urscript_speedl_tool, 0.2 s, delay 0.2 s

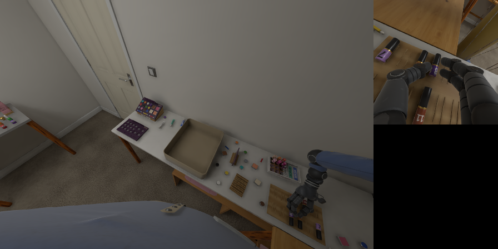R 648 904 80, -36 67 -65, -93 -25 26, 20, tips 0 -22 177, 15 20 178, -15 20 178. Base. Camera 966, 0 76 65, 100 1 0

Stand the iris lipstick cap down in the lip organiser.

speedl(in_tool([-0.043, -0.011, 0.040, 0.00, 0.00, 0.00]), a=5)
rq_move(221)
set_thumb([0.000, 0.000, 0.000])
set_index([0.000, 0.000, 0.000])
set_middle([0.000, 0.000, 0.000])
set_base([0.000, 0.000, 0.00])
